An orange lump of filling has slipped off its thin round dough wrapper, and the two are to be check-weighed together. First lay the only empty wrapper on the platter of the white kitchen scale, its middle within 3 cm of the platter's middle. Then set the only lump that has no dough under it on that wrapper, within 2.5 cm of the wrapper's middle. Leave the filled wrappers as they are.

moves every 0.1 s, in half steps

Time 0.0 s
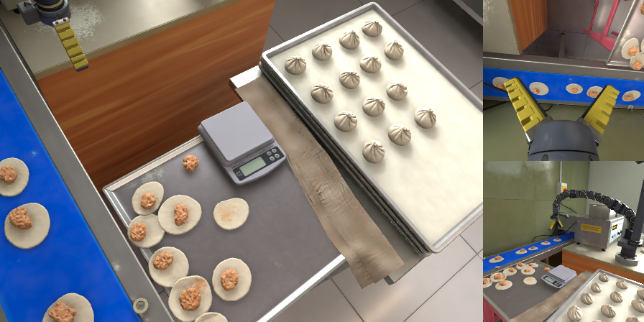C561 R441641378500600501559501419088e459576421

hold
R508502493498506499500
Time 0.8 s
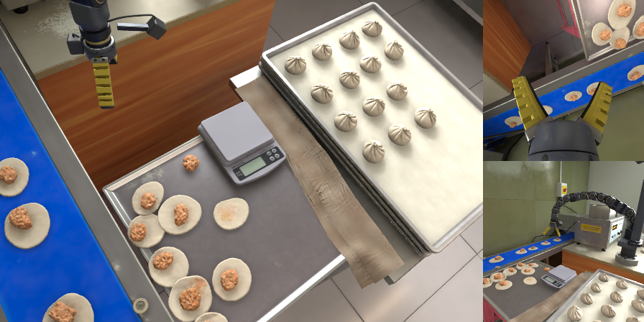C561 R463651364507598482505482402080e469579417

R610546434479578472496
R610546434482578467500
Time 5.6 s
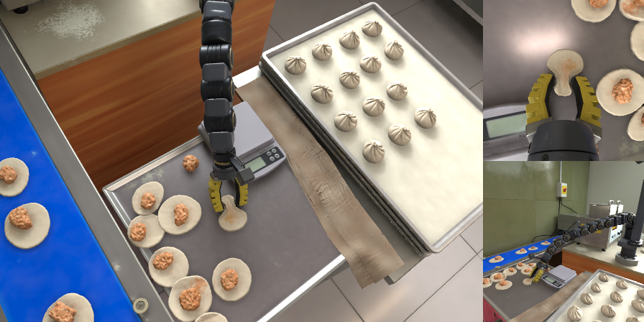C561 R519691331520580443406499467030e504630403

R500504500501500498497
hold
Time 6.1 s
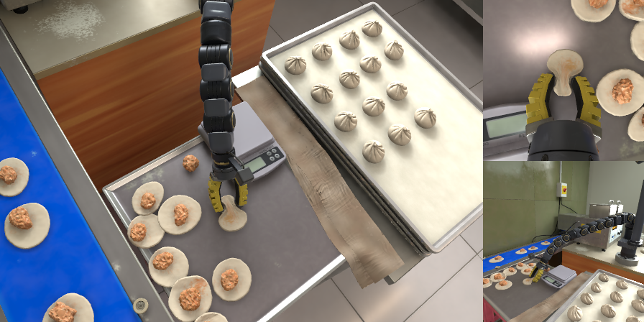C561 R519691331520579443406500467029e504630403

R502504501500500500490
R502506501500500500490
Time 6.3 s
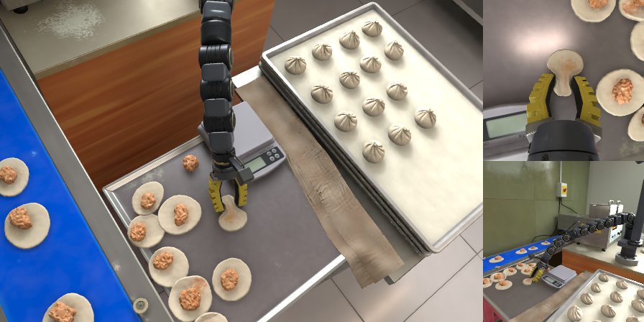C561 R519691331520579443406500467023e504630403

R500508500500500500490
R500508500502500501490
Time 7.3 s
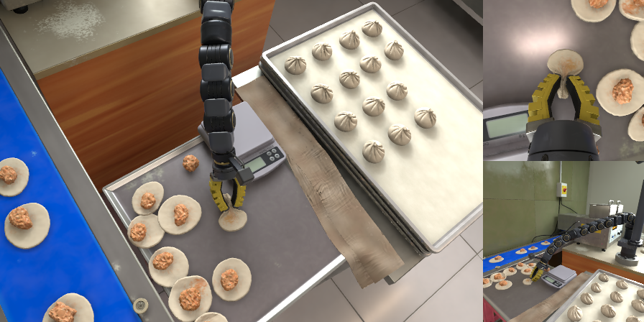C561 R519691331520579443406500467008e504630403

R500490500
R500488500
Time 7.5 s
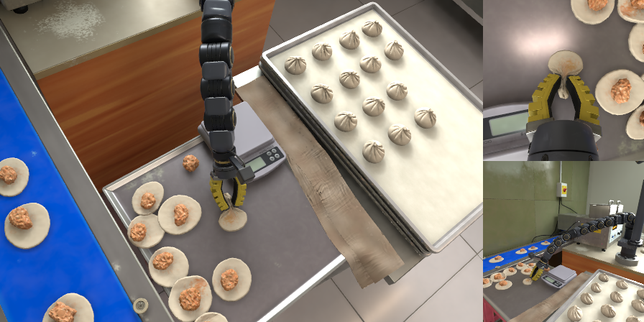C561 R519690331520579442406500467008e504629403

R499480502
R498472503
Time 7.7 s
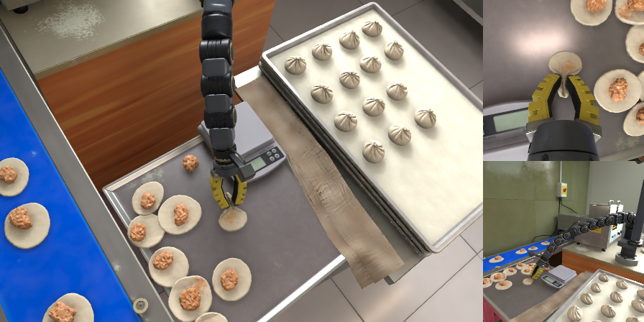C561 R519687331520579443406500467008e504626403

R497456505
R499444506500500500492
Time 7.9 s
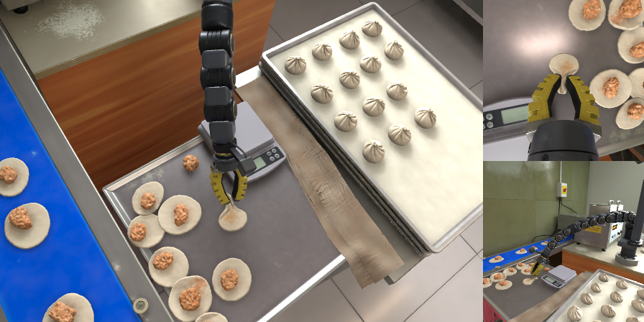C561 R519682332520579442406500467008e504621403

R498444508
R499444506
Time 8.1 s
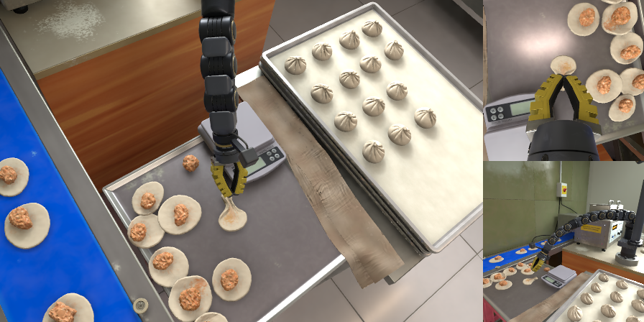C561 R518676332520579442406500467000e504614404

R499460506
R501478503
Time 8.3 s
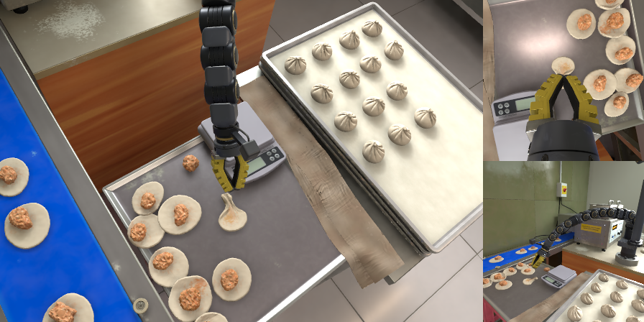C561 R518672333520579442406500467000e504609405

hold
hold
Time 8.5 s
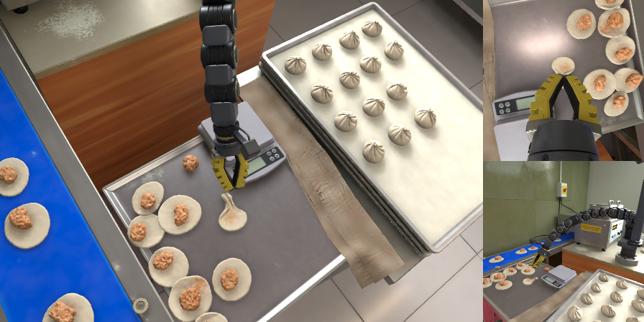C561 R518672333520579442406500467000e504608405

R500514500500500500510
R498528499502502501518
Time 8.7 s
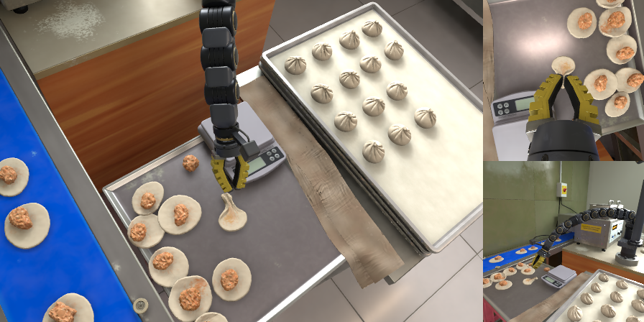C561 R518674333520579443406500467011e504609405

R498546499502504501500
R499554497503504499511
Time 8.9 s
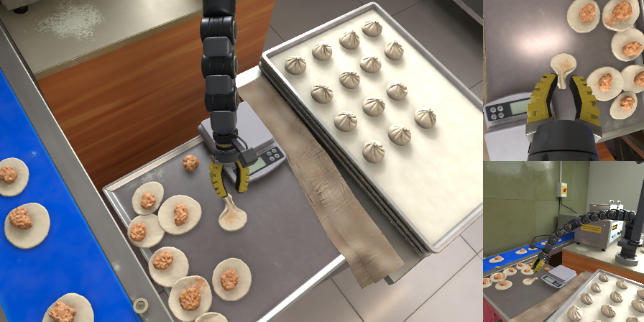C561 R518679333519580443405500468026e504614404

R498558496503504499500
R499558497502504501500
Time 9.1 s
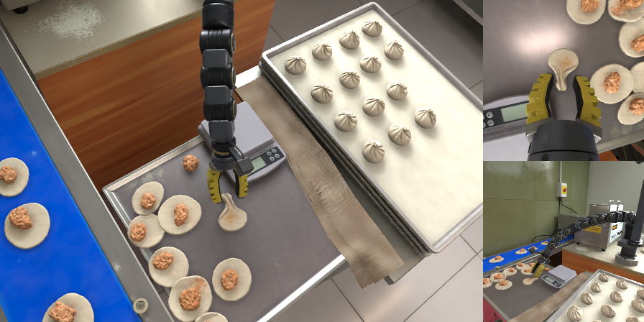C561 R518686333518581444405500470031e504620404

R501542498
R500530500
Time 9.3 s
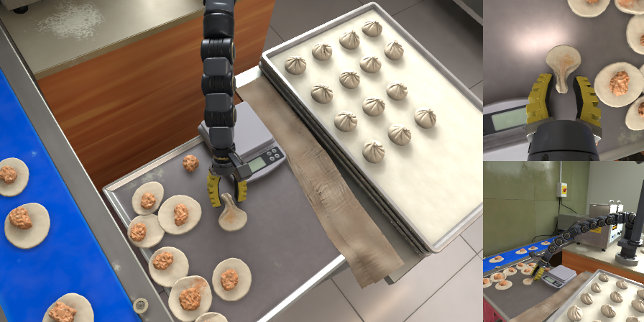C561 R518690332517581444405500470031e505625404

R500514500
R501506498500500500484
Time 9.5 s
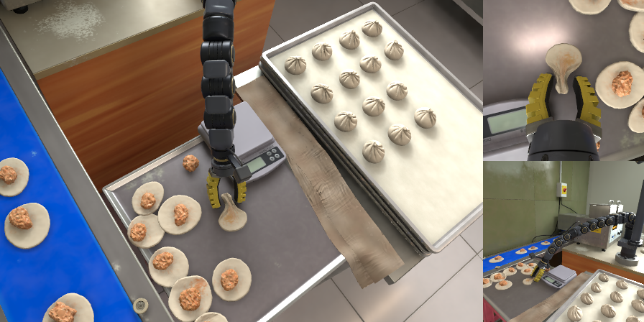C561 R518691332517581444405500470031e505627404

hold
R500506500500500500490
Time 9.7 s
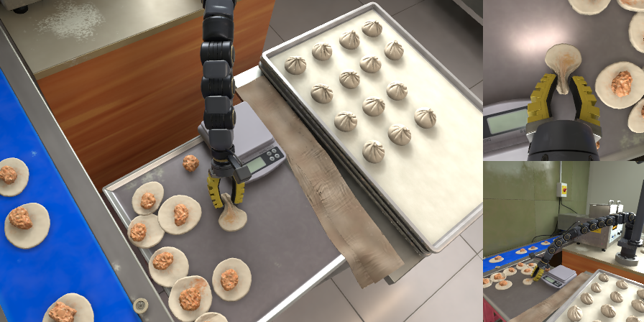C561 R518691332517581444404500470019e505627404

R500506500500500500482
R500508500
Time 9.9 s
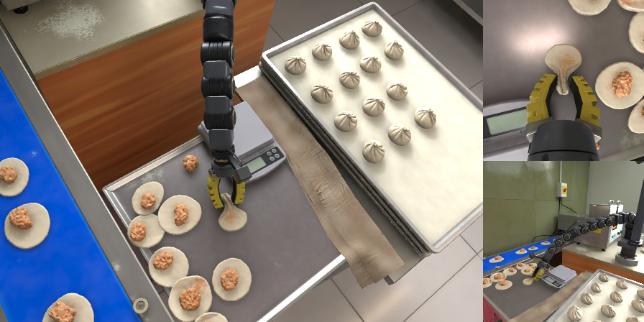C561 R518691332517581443405500470015e505628404

R500506500
hold
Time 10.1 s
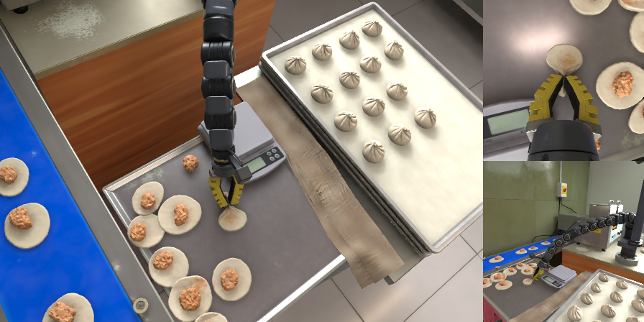C561 R518691332518581444405500470000e505628404

R498504499
hold
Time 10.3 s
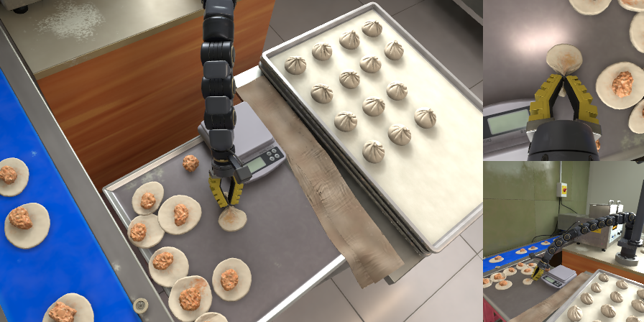C561 R518691332518581444405500470000e505628404

R500502500
R500500500
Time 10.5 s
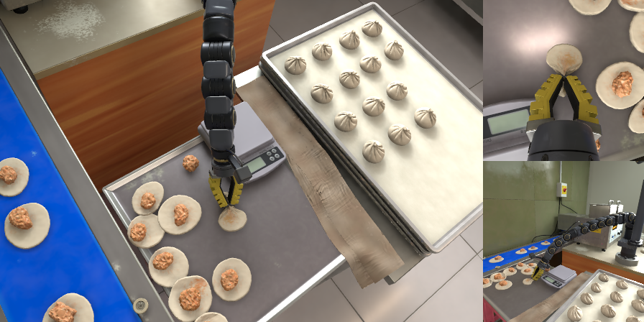C561 R518691332517581444405500470000e505628404

R500498500
R500496500
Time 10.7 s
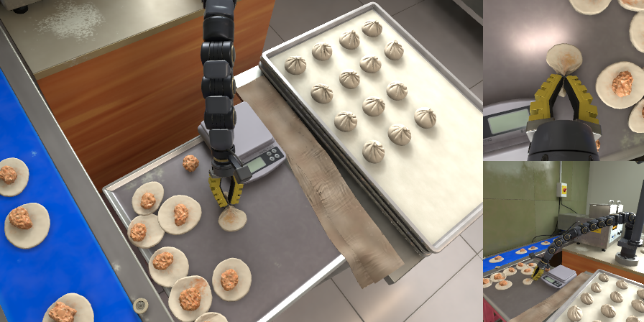C561 R518691332517581444405500470000e505627404

R500492500
R500486500
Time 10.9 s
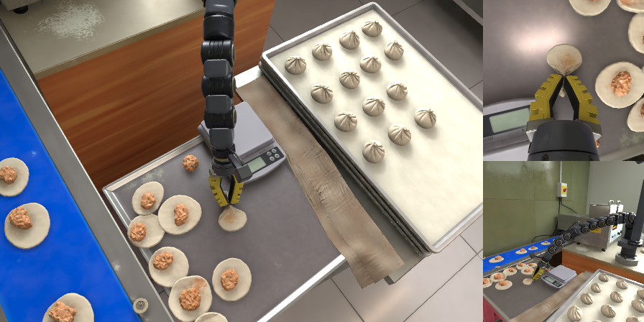C561 R518690332517581444405500470000e505627404

R500478500
R499470502
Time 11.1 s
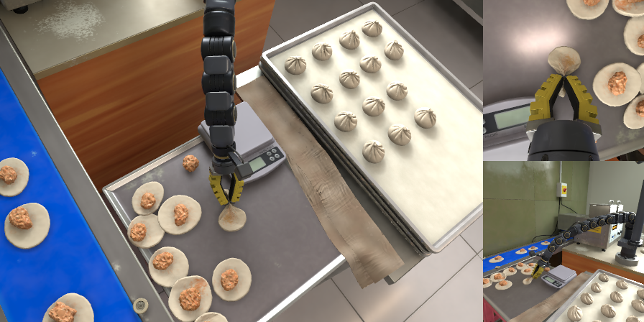C561 R518687332517581444404500470000e505624404

R497458505
R498448508
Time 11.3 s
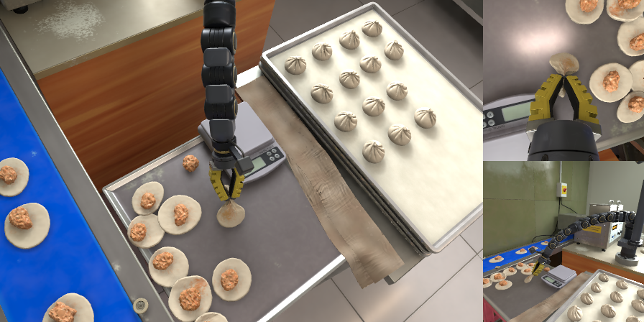C561 R518682333517581443404500470000e505619404

R498442508
R498446508
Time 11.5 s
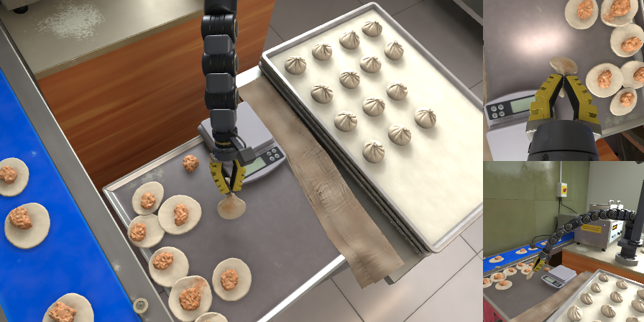C561 R517676334517581443404500470000e505612404

R499454506
R500470504
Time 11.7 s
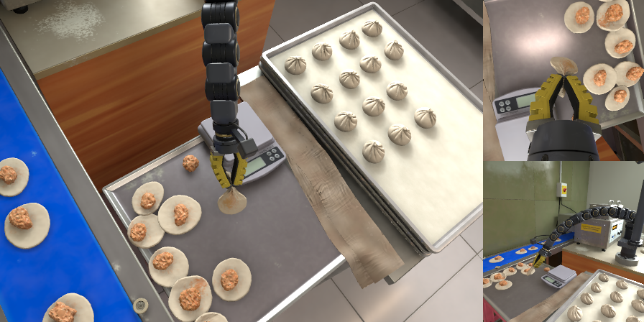C561 R517672335517581444405500470000e505607405

R499486502
R500494500
